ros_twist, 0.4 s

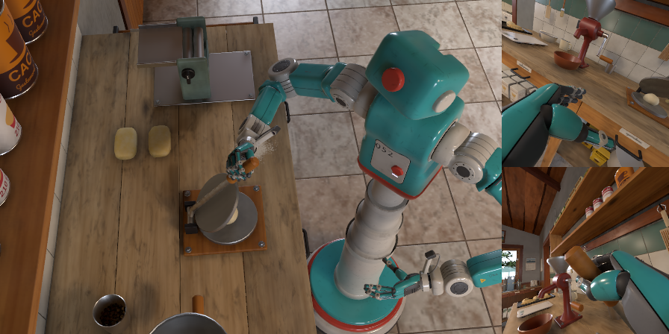R 352 -192 224, 55 84 -5, 66 -39 65, 1, tips 9 31 79, 13 48 84, 1 36 82, -9 44 80, -19 48 72. L 296 124 73, 6 -97 -25, -100 -6 2, 63, tips 10 8 81, 14 -69 82, 3 -70 83, -8 -70 80, -19 -69 68. Camera 811 230 1221, -40 -36 -84, -65 76 -2

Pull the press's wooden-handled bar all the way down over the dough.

right_twist: {linear: {x: -0.076, y: 0.072, z: -0.110}, angular: {x: -0.64, y: -0.29, z: 0.12}}
right_gripper: {position: 0.000}
right_thumb: {thumb_x: 0.001, thumb_y: 0.010, thumb_z: -0.004}
right_index: {index_x: 0.002, index_y: 0.001, index_z: -0.001}
right_middle: {middle_x: 0.001, middle_y: -0.009, middle_z: -0.003}
right_ring: {ring_x: 0.002, ring_y: -0.003, ring_z: 0.000}
right_little: {little_x: 0.002, little_y: -0.006, little_z: -0.002}
left_twist: {linear: {x: -0.001, y: 0.000, z: 0.000}, angular: {x: 0.00, y: 0.00, z: 0.00}}
left_gripper: {position: 0.063}
left_thumb: {thumb_x: 0.000, thumb_y: 0.000, thumb_z: 0.000}
left_index: {index_x: 0.000, index_y: 0.000, index_z: 0.000}
left_middle: {middle_x: 0.000, middle_y: 0.000, middle_z: 0.000}
left_ring: {ring_x: 0.000, ring_y: 0.000, ring_z: 0.000}
left_little: {little_x: 0.000, little_y: 0.000, little_z: 0.000}
